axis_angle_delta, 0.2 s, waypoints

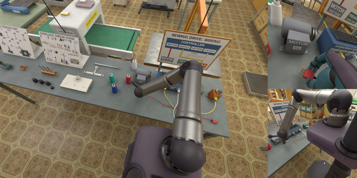R 510 212 59, 9 16 -98, 87 -49 0, 20, tips 15 30 124, 23 65 126, 6 65 125, -10 41 57, -21 41 52. Base. Camera 8 170 952, 49 12 -86, 23 -97 0

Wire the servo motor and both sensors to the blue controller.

position: -0.4 1.9 0.9; rotation: -0.01 0.02 -1.00 29.4; gripper: 0.6; thumb: 0.2 2.5 -0.9; index: -0.1 -1.3 -0.4; middle: 0.0 -1.1 -0.4; ring: 0.0 0.0 -0.1; little: 0.0 0.0 0.0
base: 0.0 0.0 0.0
